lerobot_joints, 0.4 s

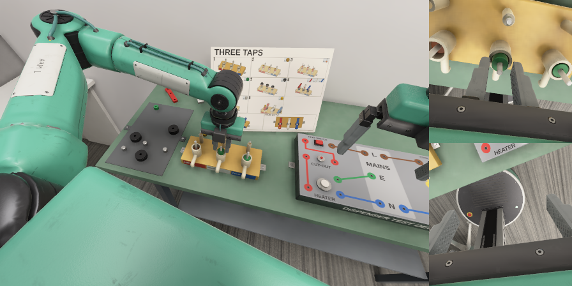R joints 114 45 -84 128 -63 97 -95, 395 -155 288, 0 0 -100, 0 -100 0, 110. L joints 100 44 -104 128 91 -80 93, 435 156 93, -1 0 -100, 18 -98 -1, 27. Torso joints 617. Base. Head 25 52. Camera 123 32 547, 55 26 -79, 43 -90 0
{"right_j1.pos": 113.5, "right_j2.pos": 45.0, "right_j3.pos": -84.4, "right_j4.pos": 127.5, "right_j5.pos": -63.1, "right_j6.pos": 97.0, "right_j7.pos": -94.9, "right_grip.pos": 100, "left_j1.pos": 99.6, "left_j2.pos": 44.0, "left_j3.pos": -104.3, "left_j4.pos": 127.9, "left_j5.pos": 90.9, "left_j6.pos": -80.1, "left_j7.pos": 93.4, "left_grip.pos": 25, "t1.pos": 616.8, "forward.pos": 0.0, "left.pos": 0.0, "turn_left.pos": 0.0, "pan.pos": 25.2, "tilt.pos": 52.0}

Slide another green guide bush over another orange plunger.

{"right_j1.pos": 113.5, "right_j2.pos": 45.0, "right_j3.pos": -84.4, "right_j4.pos": 127.5, "right_j5.pos": -63.1, "right_j6.pos": 97.0, "right_j7.pos": -94.9, "right_grip.pos": 100, "left_j1.pos": 99.5, "left_j2.pos": 44.1, "left_j3.pos": -104.3, "left_j4.pos": 127.9, "left_j5.pos": 90.9, "left_j6.pos": -80.0, "left_j7.pos": 93.4, "left_grip.pos": 11, "t1.pos": 616.9, "forward.pos": -0.2, "left.pos": 0.0, "turn_left.pos": 0.0, "pan.pos": 25.2, "tilt.pos": 52.0}
